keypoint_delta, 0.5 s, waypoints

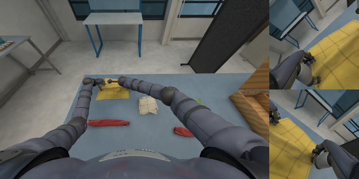R -87 649 498, 0 100 0, 4 0 100, 0, tips 17 44 122, 22 58 125, 4 58 125, -13 53 122, -28 55 109. L -307 686 523, 0 100 1, -10 1 -99, 53, tips 15 -13 125, 21 -80 126, 4 -81 126, -13 -79 122, -28 -81 109. Base. Head 0 54. Camera 715, 0 81 58, 100 0 0

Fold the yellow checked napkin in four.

R500500500t500508497i499494498m500498499r500501500l500501500 L500516500502500514498500486t500493499i500507500m500505500r500505500l500505500 B500500499 E500500
